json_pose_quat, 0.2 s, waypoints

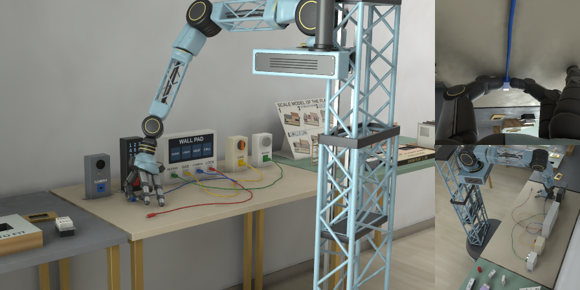R 638 305 5, -2 38 -92, -99 15 8, 10, tips 0 -20 156, 30 119 162, 0 14 159, -30 111 168. Base. Camera -911 1798 638, 60 -77 -20, -79 -62 1
{"arm": {"position": [0.638, 0.305, 0.005], "rotation": [0.117, -0.634, 0.748, 0.156], "gripper": 0.010, "thumb": [0.000, -0.020, 0.156], "index": [0.030, 0.119, 0.162], "middle": [0.000, 0.014, 0.159], "ring": [-0.030, 0.111, 0.168]}, "base": [0.000, 0.000, 0.000]}

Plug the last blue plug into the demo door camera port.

{"arm": {"position": [0.638, 0.305, 0.004], "rotation": [0.119, -0.634, 0.748, 0.155], "gripper": 0.000, "thumb": [0.000, -0.011, 0.153], "index": [0.030, 0.111, 0.167], "middle": [0.000, -0.001, 0.152], "ring": [-0.030, 0.103, 0.173]}}
